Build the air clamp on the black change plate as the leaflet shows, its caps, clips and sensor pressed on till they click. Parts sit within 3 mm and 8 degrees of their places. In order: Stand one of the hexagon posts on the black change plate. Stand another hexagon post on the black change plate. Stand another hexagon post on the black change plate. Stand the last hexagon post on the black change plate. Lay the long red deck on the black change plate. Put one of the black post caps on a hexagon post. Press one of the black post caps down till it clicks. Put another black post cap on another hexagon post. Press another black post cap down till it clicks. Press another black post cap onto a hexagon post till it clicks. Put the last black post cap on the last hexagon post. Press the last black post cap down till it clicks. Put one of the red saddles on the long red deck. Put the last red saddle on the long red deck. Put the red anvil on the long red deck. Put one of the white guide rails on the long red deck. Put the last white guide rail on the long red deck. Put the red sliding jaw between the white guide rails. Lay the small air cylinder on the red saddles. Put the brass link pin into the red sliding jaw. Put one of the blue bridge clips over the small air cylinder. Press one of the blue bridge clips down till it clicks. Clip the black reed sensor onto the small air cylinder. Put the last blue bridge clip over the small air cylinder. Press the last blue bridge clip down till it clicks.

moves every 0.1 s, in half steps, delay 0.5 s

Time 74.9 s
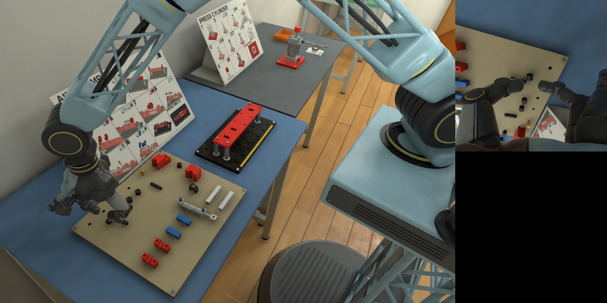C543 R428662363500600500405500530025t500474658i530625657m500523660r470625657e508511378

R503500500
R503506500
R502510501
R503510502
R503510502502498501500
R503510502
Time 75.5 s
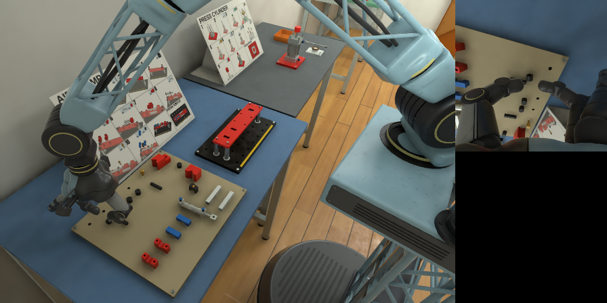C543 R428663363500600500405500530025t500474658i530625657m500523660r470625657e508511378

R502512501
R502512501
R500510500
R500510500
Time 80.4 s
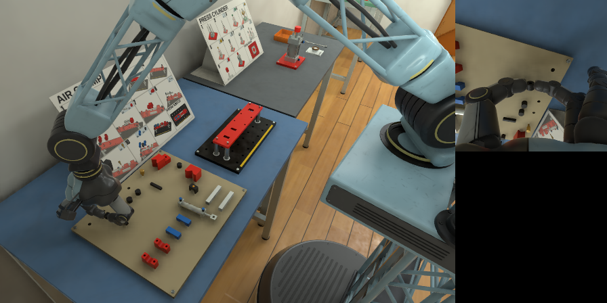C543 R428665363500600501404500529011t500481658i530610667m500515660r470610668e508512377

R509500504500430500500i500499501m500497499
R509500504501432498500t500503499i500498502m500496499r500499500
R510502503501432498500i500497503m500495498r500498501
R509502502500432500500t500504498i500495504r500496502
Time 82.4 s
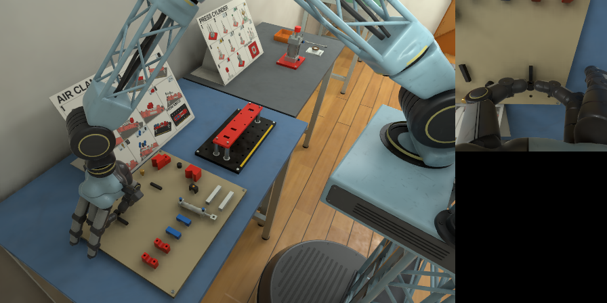C543 R435666365499600500449500414010t500481658i530608669m500515660r470608669e509512397

R500508500496500502500
R500508497
R502508501
R500510503
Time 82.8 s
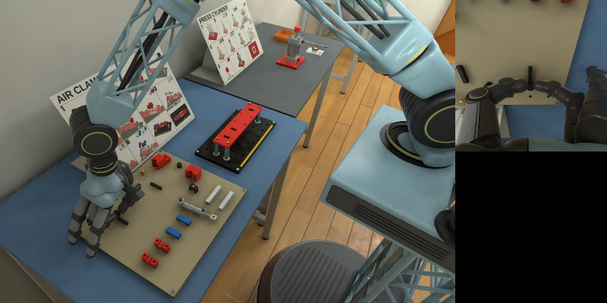C543 R435666365496600495449494414010t500481658i530609668m500515660r470609668e509512401

R500510500
R501510498
R502508501
R500498500
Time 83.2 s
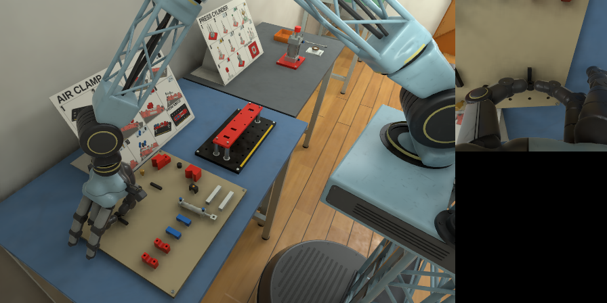C543 R435668365496600493449492414010t500481658i530610668m500515660r470610668e509513402

hold
hold
hold
hold
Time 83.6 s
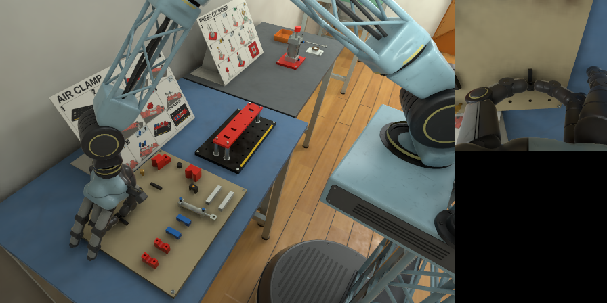C543 R435670365495600493449492414010t500481658i530610668m500515659r470610668e508514402

hold
Rt500501500m500497499
R502500501m500499500
Rt500499500m500501500
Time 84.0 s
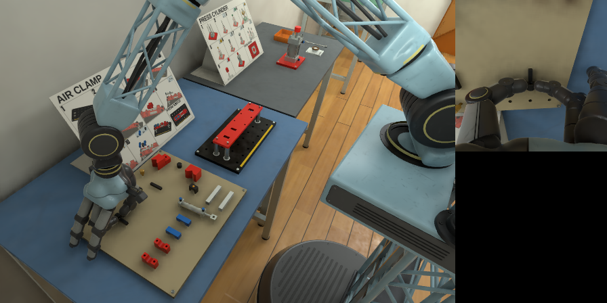C543 R435670365496600493449492414010t500481658i530610668m500515659r470610668e508514402

hold
Rt500499500m500501500
Rt500498500m500501500
Rt500496500m500504500
Rt500494500i500505497m500507500r500505496
Ri500509494r500510493
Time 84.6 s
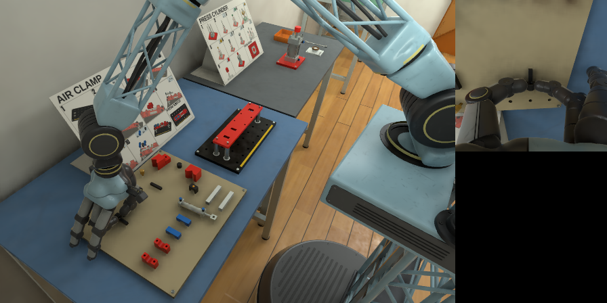C543 R435670365496600493449492414012t500480658i530610668m500516660r470610668e508514402

Ri500511492r500511491
Ri500509493m500501500r500509493
Ri500506495r500504496
Ri500504497r500505496
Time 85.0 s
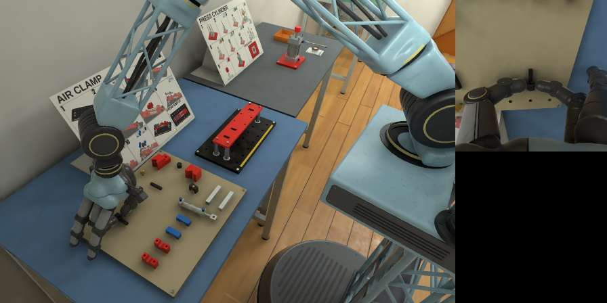C543 R435670365496600493449492414017t500478658i530610667m500519660r470610668e508514402

Rr500505496
R500498500
R500494500r500501498
R500488500r500501499
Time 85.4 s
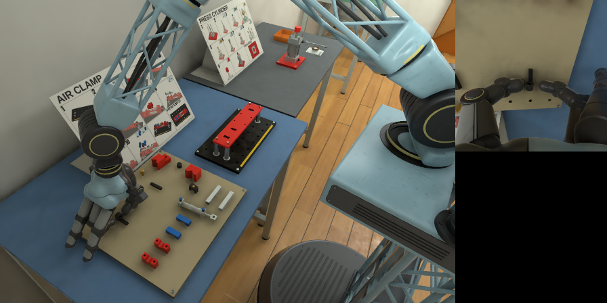C543 R435670365496600493449492414026t500474658i530621659m500524660r470620661e508514402

R500478500r500503497
R502468501r500503497
R502458501r500504496
R502460501
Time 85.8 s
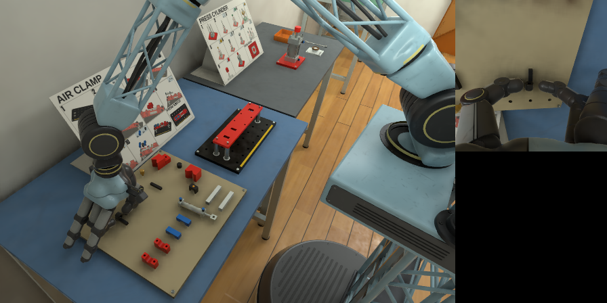C543 R435670365496600493449492414026t500474658i530625657m500524660r470624658e508514402

R500476500
hold
hold
hold
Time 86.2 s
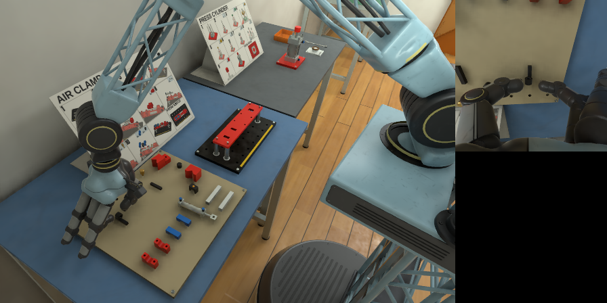C543 R435663365495600493449492415026t500474658i530624657m500524660r470622660e511510403

Rt500500501m500501501
Rt500491509m500509508
Rt500471520m500531519
Rt500451519m500547518
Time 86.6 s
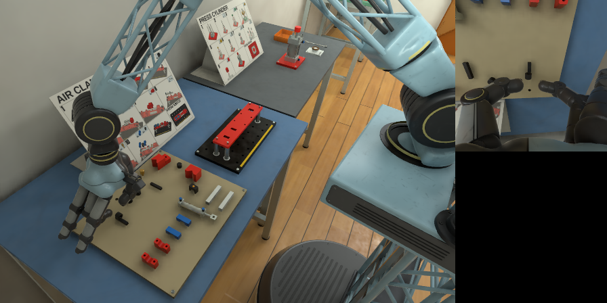C543 R435660365496600493449492414026t500474658i530624657m500524660r470622660e513508403

Rt500446510m500551510
Rt500459500
Rm500522497
Rt500489497m500510498
hold
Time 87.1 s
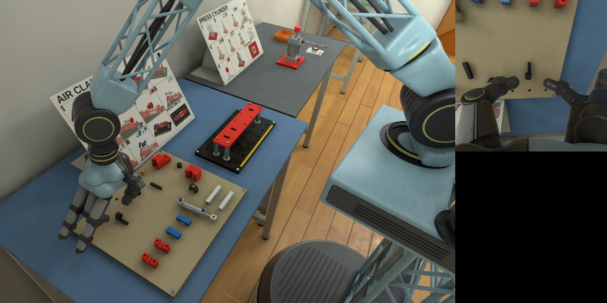C543 R435660365496600493449492414078t500450676i530624657m500552678r470622660e513508403

Rt500500499m500498499r500503497
R500498500498498496500t500505500m500493500
R499498502494498491500t500509500m500491500
R498500503494500488500t500510500m500490500
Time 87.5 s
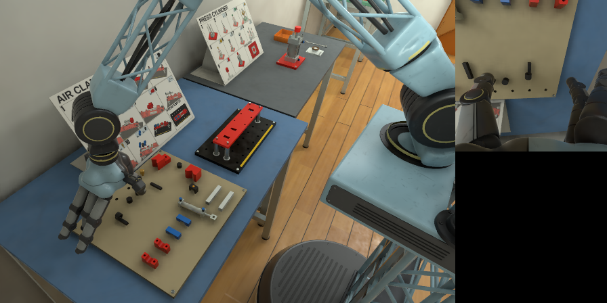C543 R435660365496600493449492414152t500410677i530624657m500587679r470622660e513508403

R498498503496500489500t500510500m500490500
R498498499496500489500t500509499m500490499
R499498502494500488500t500507499m500490499
R498498503494500488500t500506500m500489500
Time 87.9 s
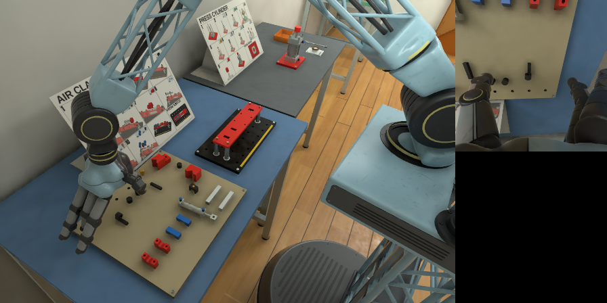C543 R435660365499600492449492414147t500413676i530624657m500583678r470621660e512510405

R499500502494500488500t500506500m500489500
R497500500496500489500t500507500m500489500
R497500500496498489500t500508500m500489500
R499500502494498488500t500509499m500489500
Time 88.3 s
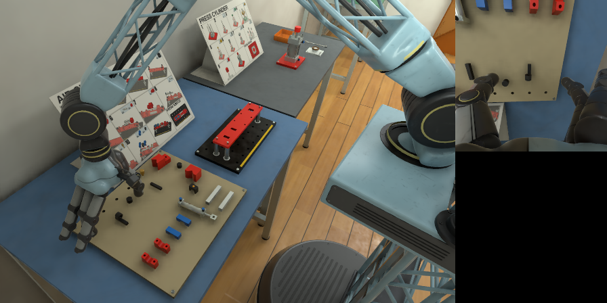C543 R435659365507599488449493414122t500424676i530624657m500570678r470621660e510514409

R498498503494500488500t500509499m500488500
R498500503496500489500t500509500m500488500
R500500500496500489500t500509500m500488500
R500500500496500489500t500510500m500488500
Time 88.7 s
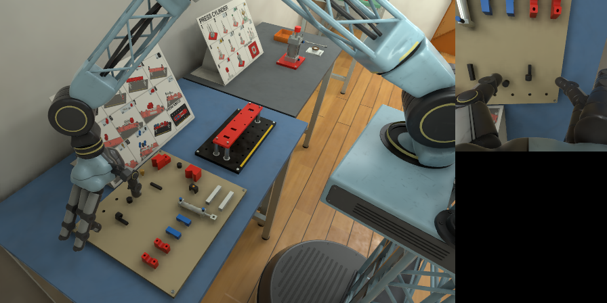C543 R434659365515598485449495414105t500430676i530624657m500559678r470621660e508518411

R499500502494500488500t500510500m500488500
R497498500494500488500t500509500m500488500
R499500502496498489500t500510500m500488500
R499500502496498489500t500511500m500494500
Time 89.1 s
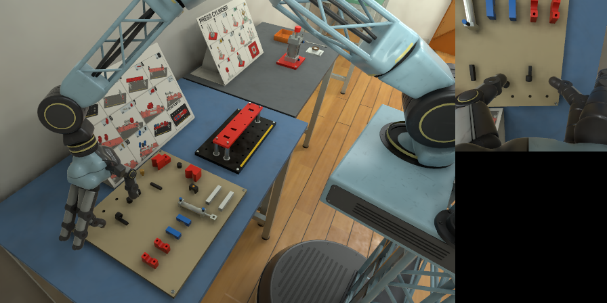C543 R434659366523596481449496414082t500439676i530624657m500545678r470621660e505524413

R499500502496500489500t500512500m500495500
R499500502494500488500t500512500m500496500
R497498500494500488500t500512500
R497500500496500489500t500512500m500498500
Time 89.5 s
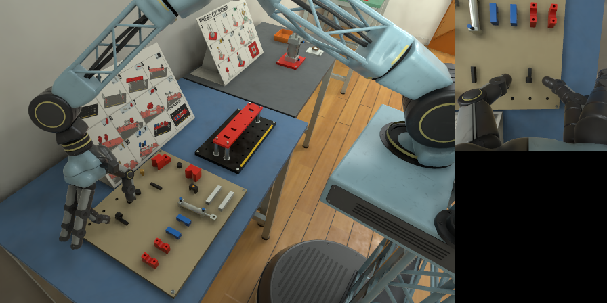C543 R434659366531592478449496414057t500450676i530624657m500531678r470621660e503529414

R499500502496500489500t500501500m500498500
R499500502496498489500t500502499i500496503m500494498r500502499
R499500502494498488500t500502500i500500499m500501500r500504496
R498500499494500488500t500505500i500501499m500502500
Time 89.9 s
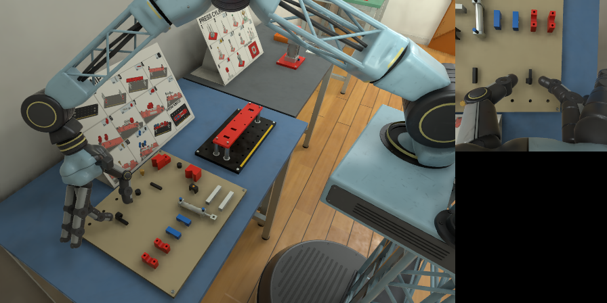C543 R434658366540588474449498414036t500464676i530624657m500523678r470621660e500537415

R499500502496500489500m500503501
R499500502496500489500t500501500
R500500500496500489500t500502499i500498502m500495499r500498502
R499498502496500492500t500501500i500500501m500500501r500501500
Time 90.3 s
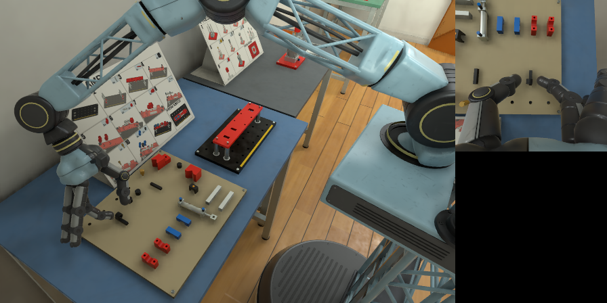C543 R433658366546584472450499414028t500469676i530622659m500520677r470621660e498541415

R498496503496500495500m500498500r500500501
R498496503t500504499i500496503m500495498r500496504
R496496502t500502500i500500499m500502500r500499500
R497494500r500501499
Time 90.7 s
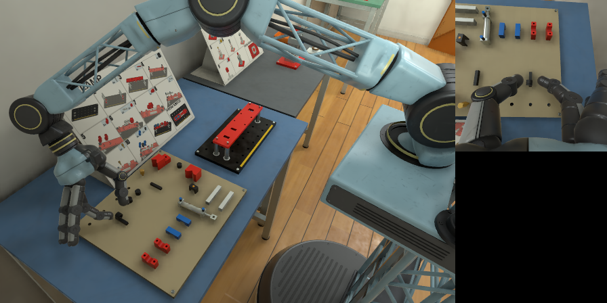C543 R433658366553579469449500414027t500472676i530625657m500523678r470625657e496548414

Rt500500501i500505496
R499498502
R499502502i500505496
Ri500504496
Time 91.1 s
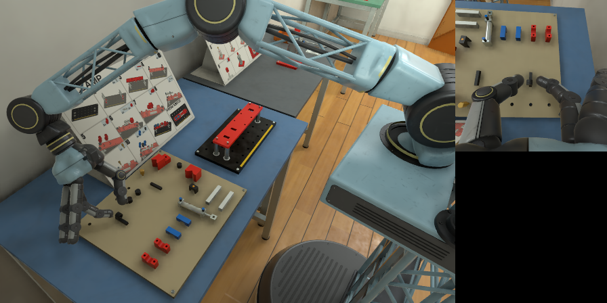C543 R432657367555577467449499414020t500475675i530619662m500518677r470622659e495552414

R500502500i500502498
R500502500
hold
R500502500
